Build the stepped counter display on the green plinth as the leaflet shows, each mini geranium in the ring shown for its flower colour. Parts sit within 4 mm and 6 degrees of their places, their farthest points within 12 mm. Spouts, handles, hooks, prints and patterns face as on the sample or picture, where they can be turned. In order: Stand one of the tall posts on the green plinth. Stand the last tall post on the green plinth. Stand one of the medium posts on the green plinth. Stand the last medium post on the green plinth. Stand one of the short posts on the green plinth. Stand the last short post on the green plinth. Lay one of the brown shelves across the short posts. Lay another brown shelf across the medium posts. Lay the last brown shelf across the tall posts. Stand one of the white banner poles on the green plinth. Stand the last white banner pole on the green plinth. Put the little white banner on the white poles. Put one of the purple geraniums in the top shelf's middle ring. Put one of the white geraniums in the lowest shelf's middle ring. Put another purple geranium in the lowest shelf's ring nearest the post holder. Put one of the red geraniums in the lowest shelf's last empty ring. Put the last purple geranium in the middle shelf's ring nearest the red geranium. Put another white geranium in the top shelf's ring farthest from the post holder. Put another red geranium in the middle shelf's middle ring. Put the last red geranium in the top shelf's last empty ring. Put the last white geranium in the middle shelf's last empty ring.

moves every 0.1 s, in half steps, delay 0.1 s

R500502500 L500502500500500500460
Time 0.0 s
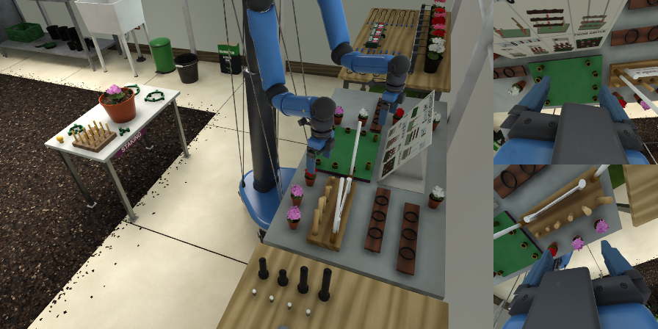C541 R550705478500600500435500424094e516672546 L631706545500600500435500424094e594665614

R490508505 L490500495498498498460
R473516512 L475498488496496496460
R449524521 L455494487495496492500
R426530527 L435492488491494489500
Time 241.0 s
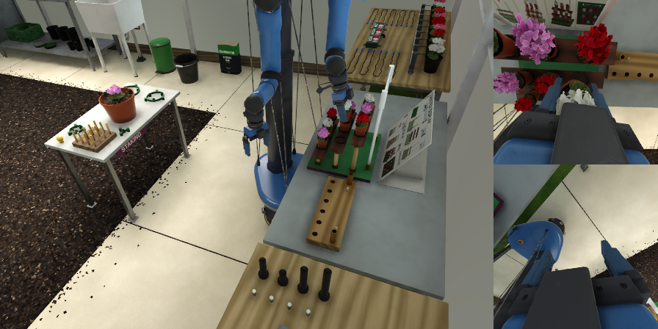C541 R494736542500600500419500441094e514690618 L592713559526595486451500413051e593683643

L491556481500468502500
L495556488500468502500
L498554494498470500500
L498542498498476500500
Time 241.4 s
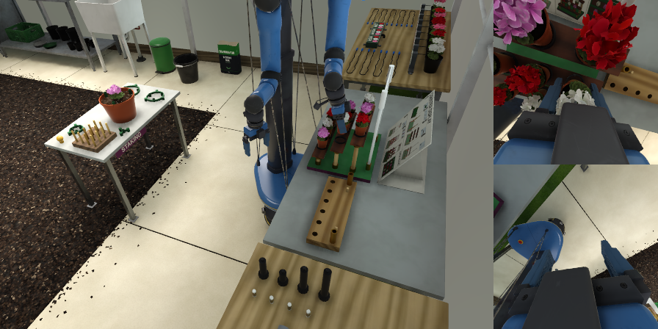C541 R494736542500600500419500441094e514690618 L591725555529595493475500403051e591680638

L500528502500484500500
L500514502500492500500
hold
L500502500
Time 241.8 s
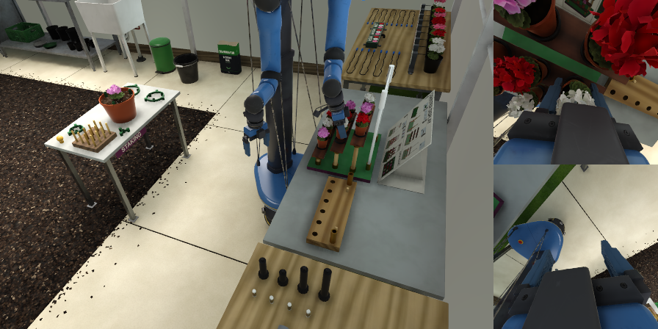C541 R494736542500600500419500441094e514690618 L591730555530595495485500401051e591679636

hold
L500504500
L500512500
L498522500
L498524498
L500522498
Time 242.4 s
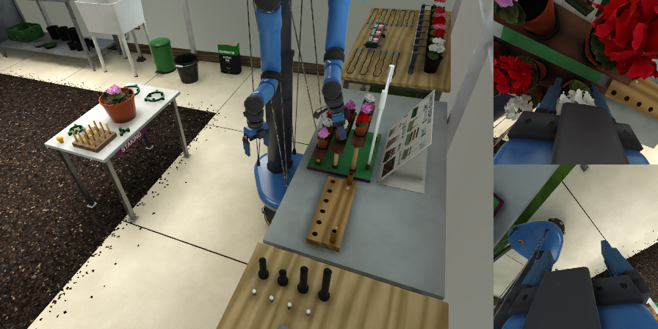C541 R494736542500600500419500441094e514690618 L591733555530595495485500401051e591679636

L500514500
hold
hold
L500504500500500500516
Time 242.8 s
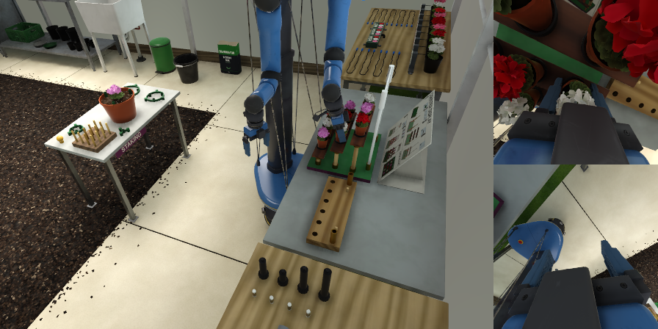C541 R494736542500600500419500441094e514690618 L591735555530595495485500401051e591679636

hold
hold
hold
L500502500
hold
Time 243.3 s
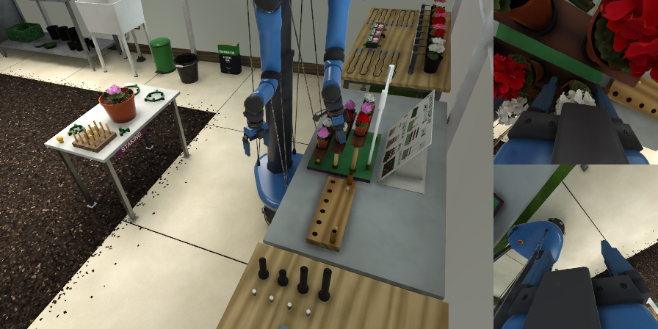C541 R494736542500600500419500441094e514690618 L591736555530595495485500401067e591679636

L500490500
L500470500
L500450500
L500432500
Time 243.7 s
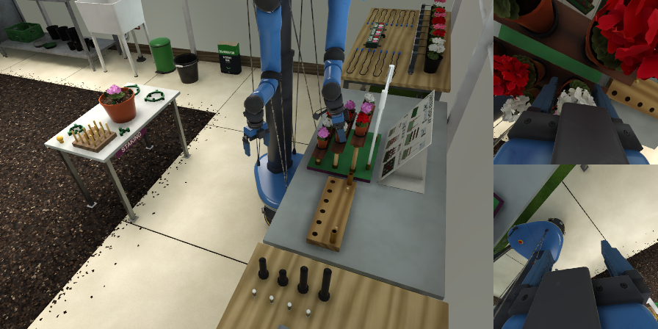C541 R494736542500600500419500441094e514690618 L590732555530595495485500401067e591679636

L500432500
L500446500
L500466502
hold
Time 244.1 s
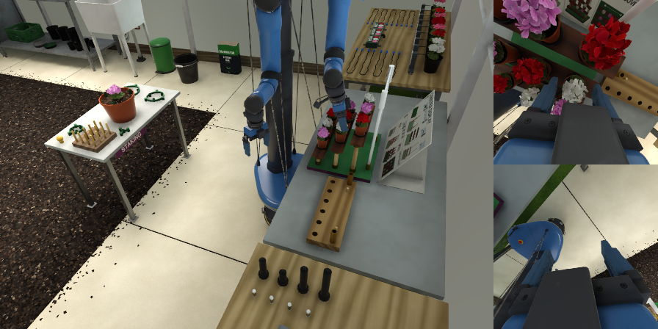C541 R494736542500600500419500441094e514690618 L590718555529595495485499401067e590678635

L500500500
hold
hold
L498486494500498504500
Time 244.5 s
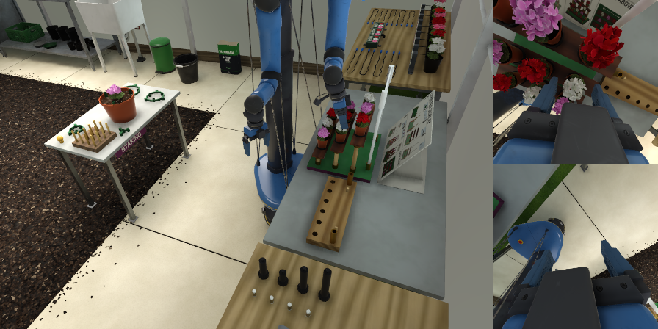C541 R494736542500600500419500441094e514690618 L590716555530595495485500401067e590678634

L493468484502496506500
L484460463501496508500
L474460442501496512526
L465462428501498514500
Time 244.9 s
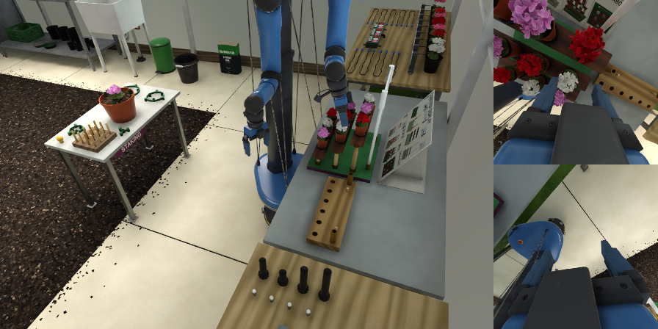C541 R494736542500600500419500441094e514690618 L588709549525597496487500401067e590675629

L459466421501500514500
L455472427501502514500
L454476435501504512500
L463482451501504510500
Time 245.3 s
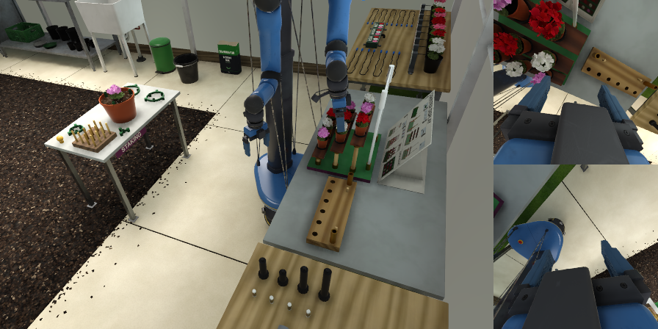C541 R494736542500600500419500441094e514690618 L579702533514599498487500401093e587661613

L474486468499504508500
L485494485
hold
hold
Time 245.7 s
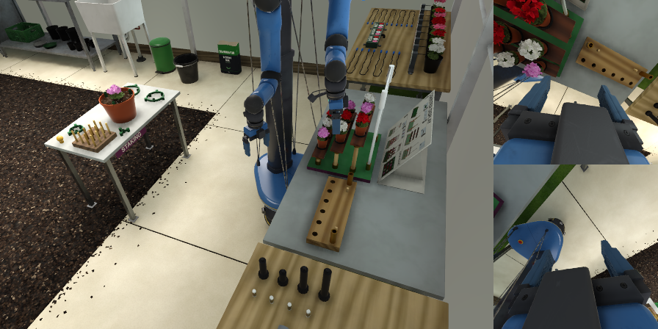C541 R494736542500600500419500441094e514690618 L574699527510599498485500401093e584651606

L502502500
hold
hold
hold
